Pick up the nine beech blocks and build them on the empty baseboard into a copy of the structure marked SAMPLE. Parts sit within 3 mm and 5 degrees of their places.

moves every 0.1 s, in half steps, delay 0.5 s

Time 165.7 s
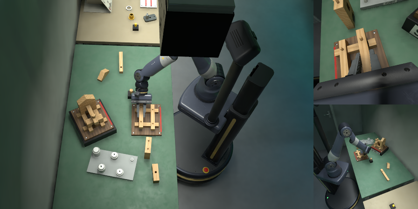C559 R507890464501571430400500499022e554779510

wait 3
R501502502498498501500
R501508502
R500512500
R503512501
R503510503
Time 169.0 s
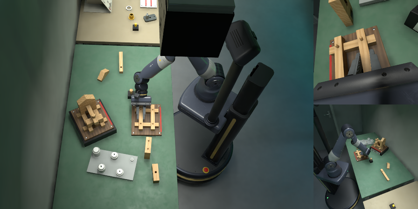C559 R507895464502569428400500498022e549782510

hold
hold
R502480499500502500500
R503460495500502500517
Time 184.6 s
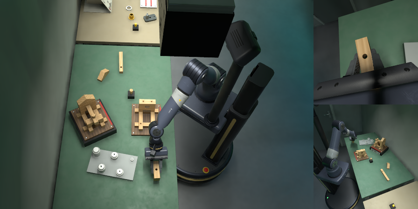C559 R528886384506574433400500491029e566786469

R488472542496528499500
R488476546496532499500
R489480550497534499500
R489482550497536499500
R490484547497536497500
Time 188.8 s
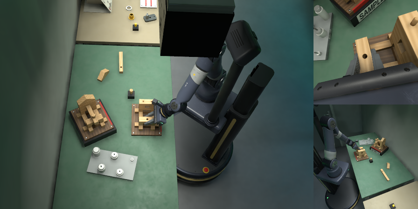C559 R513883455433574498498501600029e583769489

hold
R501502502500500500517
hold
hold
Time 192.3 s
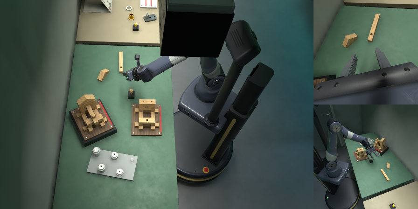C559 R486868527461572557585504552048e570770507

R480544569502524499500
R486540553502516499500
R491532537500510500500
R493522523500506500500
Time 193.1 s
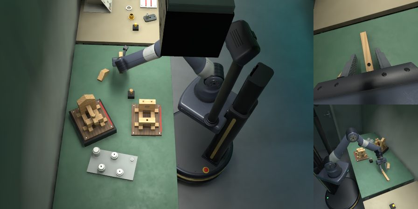C559 R475887562493571570600501509048e541789518

hold
hold
R504498499
hold
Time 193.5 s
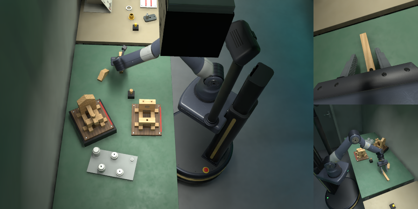C559 R474890565495571570600500506048e539792519

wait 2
R502514508
R502530514
R503536516
R502534514500500500500
R502528512
R503520510
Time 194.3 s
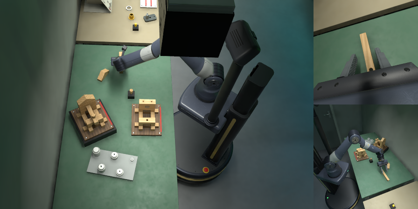C559 R474890565495571570600501507048e539792519

R503510503
R503502501
hold
R503498501500500500461
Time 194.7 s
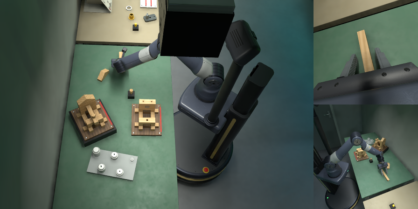C559 R474898568495571570600500507048e535796521

hold
R502498499
hold
hold
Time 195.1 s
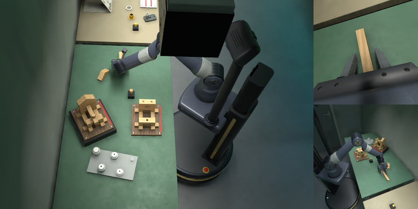C559 R474900569495571570600500507048e534798522

hold
R503496501
R503484501
R503470501
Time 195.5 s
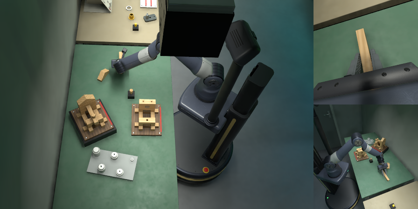C559 R474900569495571570600500506022e534798522

R503454501
R503448501
R504464501
hold
R503498501
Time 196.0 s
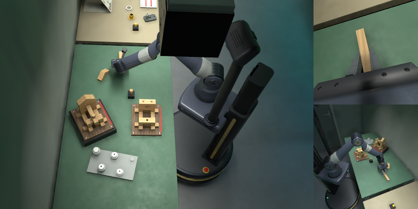C559 R473899569495571570600500507022e535797522

hold
R502496499
R505482490501502502500
R510466478499502504500
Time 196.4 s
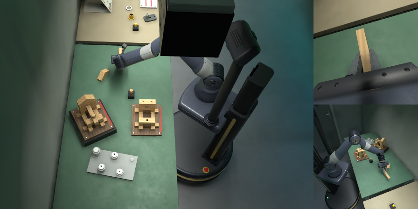C559 R474890569495571570600500507022e539792521

R517452461500502506500
R520444445500502506500
R524444431499504504500
R527446422497504505500
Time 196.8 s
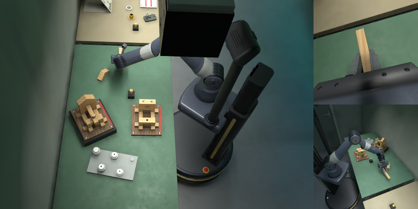C559 R474890568495571570600500506022e539792521

R532454416497504503500
R533460414499504503500
R532464410499504503500
R533468407496506501500
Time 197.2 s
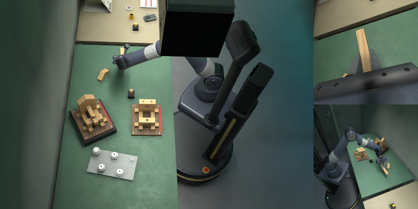C559 R477879558493571570600505505022e545786517

R533472407
R533474407498504501500
R533478407498506501500
R533480407497506499500
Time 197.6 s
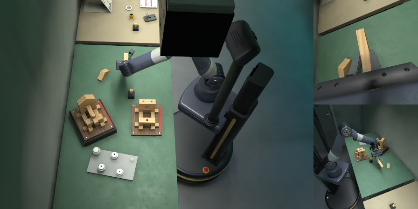C559 R483870540493572569600508502022e554779509

R534484405497504499500
R534486405497504499500
R534488405
R535490407497502497500
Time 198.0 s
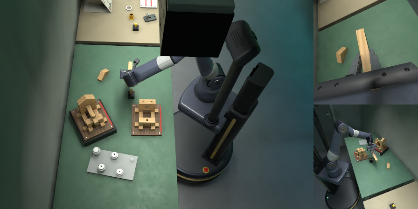C559 R491864519495573568600508499022e560776501

R535494407
R534496405499500498500
R534500405501500497500
R534502405501498496500
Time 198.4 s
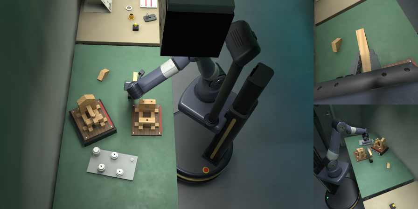C559 R498860498497574567600508496022e564776493

R535508407501496496500
R536516411501496496500
R535534421504494494500
R531550440506492494500
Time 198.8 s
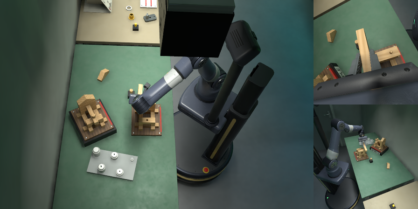C559 R505859477499574567600506495022e566777485

R519556479504494494500
R504556513
R500544525
R500530519
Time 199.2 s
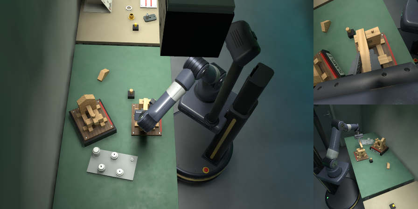C559 R513862457499573568600503498022e566783474

R501514510
hold
hold
hold
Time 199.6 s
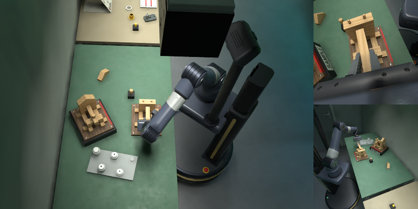C559 R516874453499571570600499502022e564789466

hold
hold
R501500502
R499500504
hold
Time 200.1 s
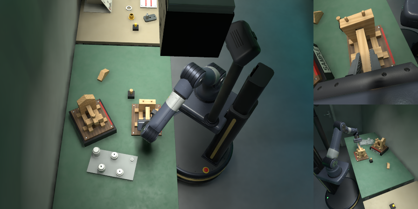C559 R516877455499571570600500502022e563789466

R501498502
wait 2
R501502504
R500506506498500501500
R499506511
R499502511
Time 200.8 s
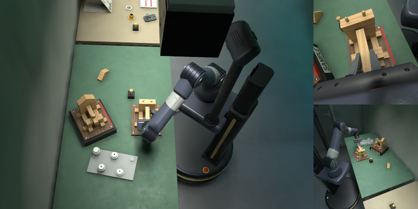C559 R516877455499571570600500502022e563789466

R501498508
R502498506
R503500510
R502500512
R501498508
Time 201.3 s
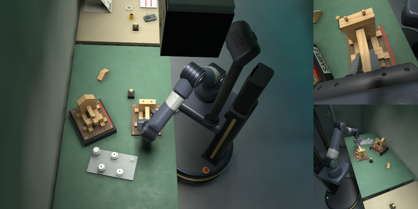C559 R516878456499572570600500502022e563789467

hold
R501498502
hold
hold
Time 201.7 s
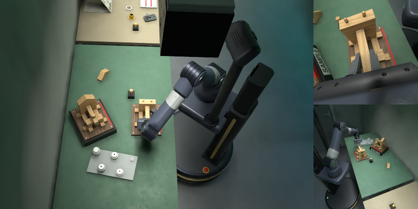C559 R516878458499572570600500502022e563788468

R501500510
R500500519
R500500527
R500500532
R500500532
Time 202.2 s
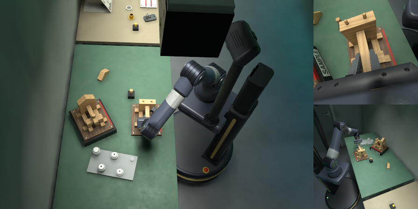C559 R516878459499572570600500502022e563788468

R501500529
R501500523
R501500516
hold
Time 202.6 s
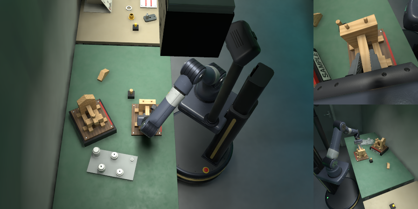C559 R516878463499572570600500502022e563787470

hold
hold
R501500502498500501517
hold
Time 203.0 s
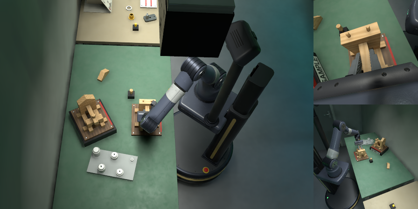C559 R515878468499572570600500502022e564785473

hold
hold
hold
hold
hold
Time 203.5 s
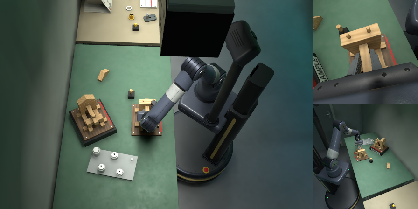C559 R515878469499572569600500502029e564784473

hold
R501478502
R501458502
R499440504501498502500
R499434509499494504507
R489450518499484509500
R482472529500474513500
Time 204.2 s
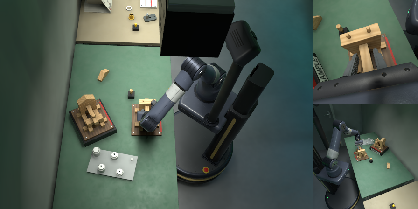C559 R515878469499572569600500502039e564784474

R479488534502470514500
R481492533504468511500
R482494529503466510500
R481496527503466510500
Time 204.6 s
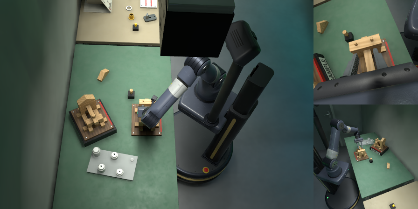C559 R515867469496572569600502504043e568779478

R483498526504466507500
R485500526504466505500
R485502526504466505500
R485502524504466505500
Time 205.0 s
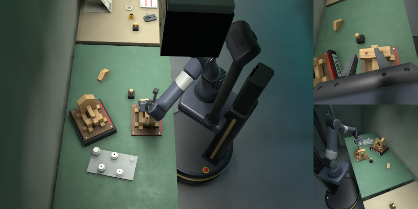C559 R511863476475570567596510525046e575773484

R487502523503468503500
R487502523504466501500
R487504523504466501500
R487506525504466501500
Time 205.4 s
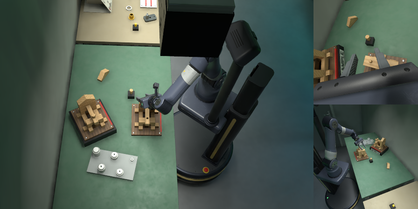C559 R507863482455567559586514550046e580769490

R487508525504466499500
R487508525503466497500
R488510527505466496500
R488512529504466494500
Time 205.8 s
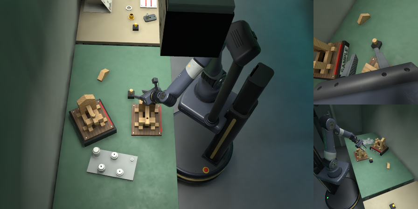C559 R503864487439564547570514570046e584767497

R489516531504466492500
R490518533504468492500
R488524533505468490500
R488528533505470488500
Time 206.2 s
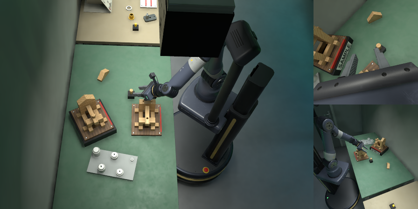C559 R500866492429563532549511586046e587765503

R491530530505474488500
R493528525503480489500
R498526520501490491500
R499524515500496494500
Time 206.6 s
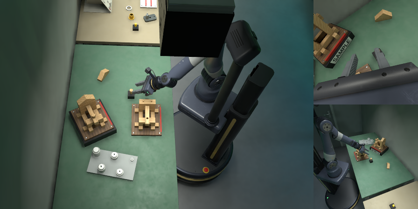C559 R497869498426566515526506596046e588764508

R501514508
hold
hold
hold
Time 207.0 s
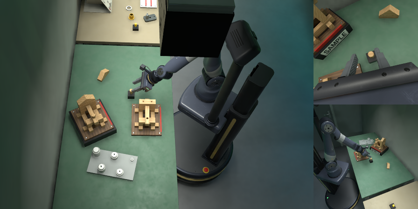C559 R495876504431572503506501600046e583765511

R494514502
R490530501
R488538502
R488536502500500500500
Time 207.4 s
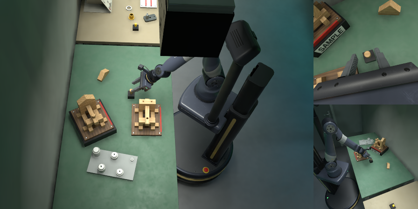C559 R494879506433574502504501600046e580766511

R490528501
R494518500
R497508499
R502502499
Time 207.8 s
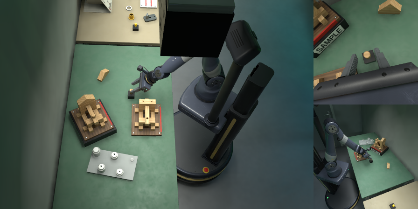C559 R493883506433574502504501600046e576767511

hold
R503498501500500500463
hold
hold
